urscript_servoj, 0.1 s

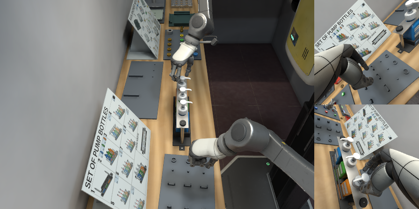R joints 90 60 -130 128 1 -32 101, 505 -128 1044, 0 0 -100, 73 68 0, 39, tips 14 23 134, 26 78 136, 7 78 135, -11 45 67. L joints 16 77 -57 139 14 -56 68, 451 291 1013, 0 0 -100, -97 26 0, 12, tips 15 -31 134, 16 -71 136, 7 -47 80, -11 -44 71. Torso joints 901. Base. Camera 550 769 1760, 6 -71 -70, -100 -4 -4
servoj([1.5752, 1.0523, -2.2668, 2.2397, 0.0110, -0.5618, 1.7568]) # right
rq_move(158) # right
set_thumb([0.014, 0.023, 0.134]) # right
set_index([0.026, 0.078, 0.136]) # right
set_middle([0.007, 0.078, 0.135]) # right
set_ring([-0.011, 0.045, 0.067]) # right
servoj([0.2794, 1.3405, -0.9916, 2.4266, 0.2510, -0.9723, 1.1816]) # left
rq_move(225) # left
set_thumb([0.015, -0.031, 0.134]) # left
set_index([0.016, -0.071, 0.136]) # left
set_middle([0.007, -0.047, 0.080]) # left
set_ring([-0.011, -0.044, 0.071]) # left
set_torso([0.901])
set_base([0.000, 0.000, 0.0000])

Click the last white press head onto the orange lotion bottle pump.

rq_move(160) # right
set_ring([-0.011, 0.043, 0.071]) # right
rq_move(227) # left
set_thumb([0.015, -0.030, 0.134]) # left
set_index([0.016, -0.070, 0.135]) # left
set_middle([0.007, -0.047, 0.081]) # left
